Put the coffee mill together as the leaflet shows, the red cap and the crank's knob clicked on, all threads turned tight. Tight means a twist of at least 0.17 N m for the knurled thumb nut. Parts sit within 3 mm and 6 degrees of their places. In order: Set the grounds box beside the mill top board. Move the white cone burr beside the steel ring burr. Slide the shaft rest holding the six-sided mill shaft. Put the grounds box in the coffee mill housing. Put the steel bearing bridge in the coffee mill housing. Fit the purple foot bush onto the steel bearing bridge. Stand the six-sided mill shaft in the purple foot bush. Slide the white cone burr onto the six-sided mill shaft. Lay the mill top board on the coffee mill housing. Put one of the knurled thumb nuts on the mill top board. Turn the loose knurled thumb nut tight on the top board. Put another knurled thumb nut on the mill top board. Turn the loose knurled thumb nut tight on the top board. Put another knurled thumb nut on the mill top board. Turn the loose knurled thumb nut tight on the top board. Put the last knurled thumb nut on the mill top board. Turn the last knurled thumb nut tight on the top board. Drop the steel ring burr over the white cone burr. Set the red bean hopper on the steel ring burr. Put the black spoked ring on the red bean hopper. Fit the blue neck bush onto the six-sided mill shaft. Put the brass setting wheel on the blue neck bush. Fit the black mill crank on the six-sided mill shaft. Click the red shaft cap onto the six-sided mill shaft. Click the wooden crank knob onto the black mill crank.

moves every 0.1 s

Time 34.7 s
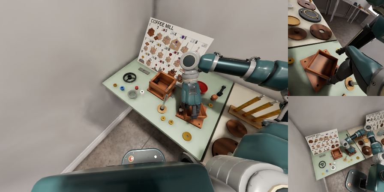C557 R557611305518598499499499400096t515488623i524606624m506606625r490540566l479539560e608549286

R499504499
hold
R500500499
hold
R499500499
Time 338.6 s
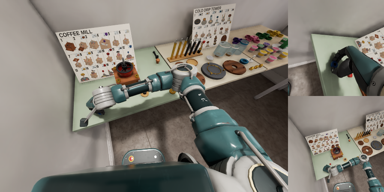C557 R437627305501600499410501544021t515528624i524563625m507565625r490540560l479540554e538576320

R502479503500501500500t501512497l500500498
R506465510500504500500r500501498l500501498
R511455519500507500500r500501498l500501498e513469506
R515452526500509500500i499494498
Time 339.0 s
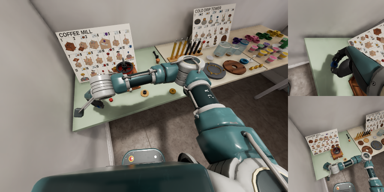C557 R441612311500600499414501550021t515528624i524563625m506564625r490541557l478541552e541568322

R518452532500510500500t501513497m500493497r500501499l500501499
R521456535500511500500r499501499
R523459537500512499500
R524462539500513499500r500502499
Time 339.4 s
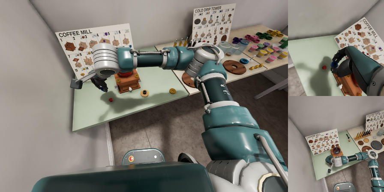C557 R448597324500600499421501562020t515528624i524563625m506564625r490542556l478542551e549557322

R524464541500513499500t501514496m500493497
R525466542501512500500
R525468542501512500500e516481496
R527470543500511499500
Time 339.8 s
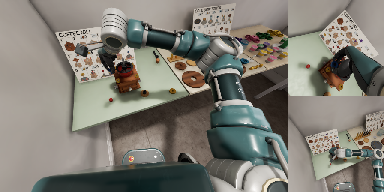C557 R460581343500600499435501576020t515528624i524563625m506564625r490544556l478542551e557549321

R527472544500510499500
R525477540500508500500
R520484531501506500500
R513492519501504500500
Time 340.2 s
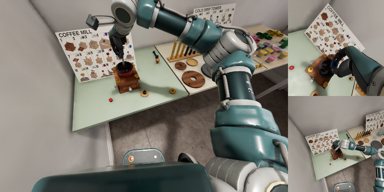C557 R469573358500600499443501582020t515528624i524563625m506564625r490544556l478542551e561545319

R505500508
R500503501
hold
hold
R499500499
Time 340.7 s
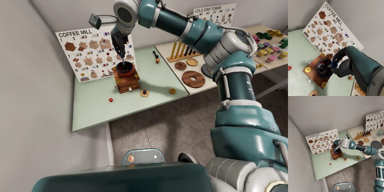C557 R471573360500600499444501583020t515528624i524563625m506564625r490544556l478542551e562545319

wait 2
R499501500
R499502500t500514496
R499503500
R499503499
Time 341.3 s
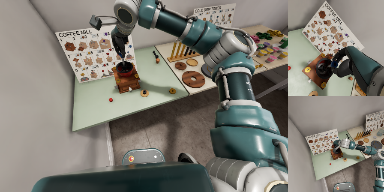C557 R471574360500600499444501583020t514528624i524563625m506564625r490544556l478542551e562546319

R499503499
R499504499
R499504499
R499504499
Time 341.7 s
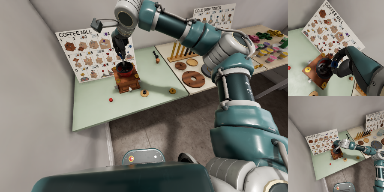C557 R471576360501600499444501583020t514528624i524563625m506564625r490544556l478542551e562547319

hold
hold
hold
R499510497
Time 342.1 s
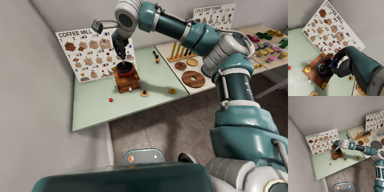C557 R471576360500600499444501583020t514528624i524563625m506564625r490544556l478542551e562547319

R499520496
R499526496e505511499
R499524498
R499517499
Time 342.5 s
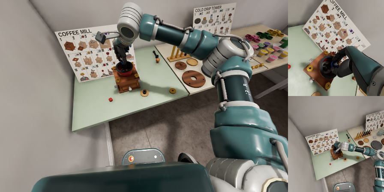C557 R471584359500600499444501583020t514528624i524563625m506564625r490544556l478542551e563550319

R499509499
hold
hold
hold
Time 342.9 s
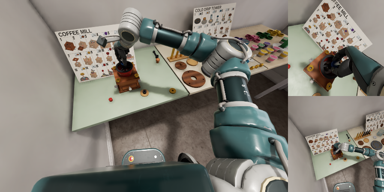C557 R471586360500600500444500583020t514528624i524563625m506564625r490544556l478542551e563551319

R499503500
R498502501
hold
R499502500
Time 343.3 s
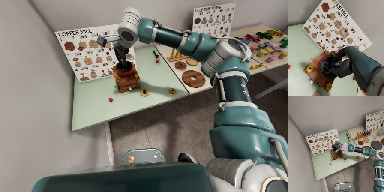C557 R470586360500600499444501583020t514528624i524563625m506564625r490544556l478542551e563551319

Rt503514496
hold
Rt502513497m500493498
Rt500506499i499498499m500497499
R499501499t499500500i500501500m500501500
R499500499t500499500
R499499499t500499500i500502500m500502500
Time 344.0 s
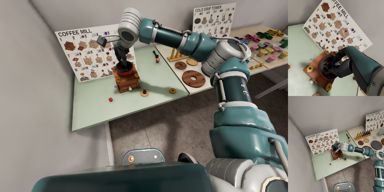C557 R470587360500600499444501583023t514527624i524564625m506565625r490544556l478542551e563551319

R499495499t500498500i500502500m500502500
R499489499t500496500i500504500m500504500
R499489499
Ri500504500r500498504l501498502
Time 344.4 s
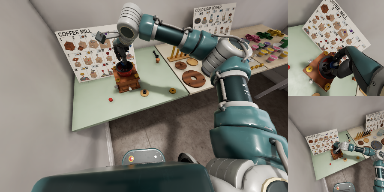C557 R470584360500600499444501583030t514523624i524567625m506569625r490544556l478542551e563550319

Rt501500500m500502500r500499503l500499503
R499499499t501500500i500502500r500498507l501498505
Rr500499504l500500504
Rr499500504l500499502
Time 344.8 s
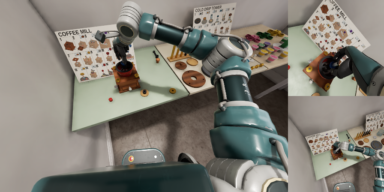C557 R470583360500600499444501583033t515523624i524570625m506571625r490541562l479540556e563550319

Rt500502500r500499504l500499504
Rt500507500i500494500m500494500
Rt500512500i500489500m500489500
Rt500512500i500489500m500489500r500500501
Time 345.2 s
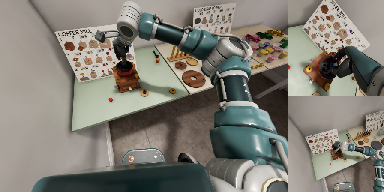C557 R470583360500600499444501583022t515529624i524565625m506566625r490540566l478539560e563550319

Rt500502500i499500500m501500500
Rt501506498i499498499m500498499r500500499l501500499
Rt501511496i499495498m500495498r500500497l501500497
Rt501515495i499491498m499491497
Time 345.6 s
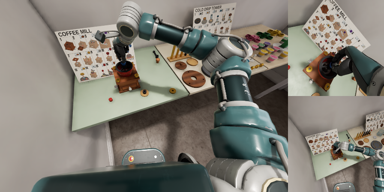C557 R470583360500600499444501583011t515535624i523561625m506562625r490540566l479539559e563550319

Rt501511497i499494499m500494498r500500497l501500497
Rr500500497l501500497
hold
R500500498m500495498r500500497l500500498
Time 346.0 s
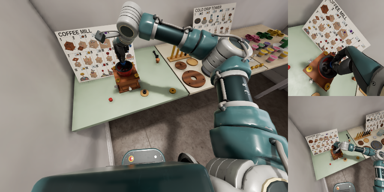C557 R470583360500600499444501583002t516540623i523556624m506558624r491540561l480539555e563550319

R501500497t500509497i500497499r500500497l500500498
R501502497l500500498
R501506498
R500510499m500494498r499501498l500501499
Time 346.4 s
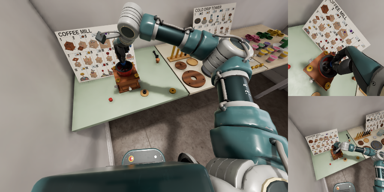C557 R471584360500600500444500583001t516541623i523556624m506558624r491540558l479539553e564550319

R500513499
R499517500
R499520499r500501499l500501499
R500523499
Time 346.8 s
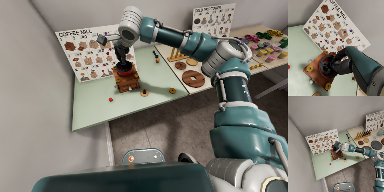C557 R470585361499600501444499583000t516541623i523554623m506557623r490541557l479540552e563552320

R500525499
R500525499i499498500r500502499l500501499
R500525500
hold
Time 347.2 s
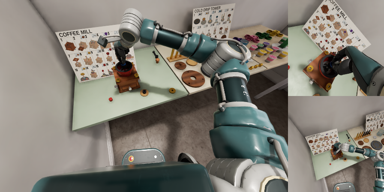C557 R470586361499600502444498583000t516540623i523554624m506557623r490543556l478542551e563553320

hold
R500515499
R500504499
R500501500
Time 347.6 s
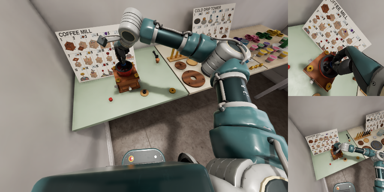C557 R471586360500600500444500583001t515540623i523554624m506557623r490543556l478542551e563552320

R500500499
hold
R500501498
Rt501508497i499497499m500496498
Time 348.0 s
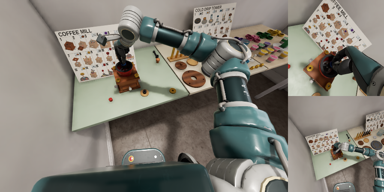C557 R471585360500600500444501583001t515540623i523555624m506557624r490543556l478542551e563552319

R500500499t500504499i500499499m500498499
R500498499t500499500i500501500m500501500
R499495499
R499493499t500498500i500502500m500502500
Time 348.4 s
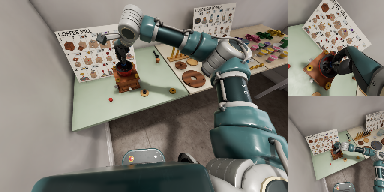C557 R471584360500600499444501583004t515538623i524557624m506559624r490543556l478542551e563551319

R499483499t500498500i500502500m500502500e498488500
R499471499t500496500i500504500m500504500
R499472498t500489501i500511501m500509501r500498504l500499503
R499483498t500489501r500499504
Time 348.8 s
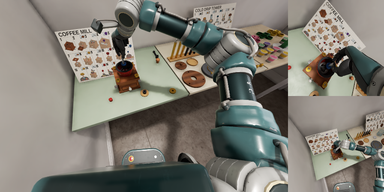C557 R471576360500600499444501583014t515534623i524562625m506563625r490542556l478541551e563546319

R499494499t500491501r500498507l501498506
Rm500502500l501499503
Ri500501500r500500504
Rt500499500r500500502l500500502
Rt500499500r500500502l500500503
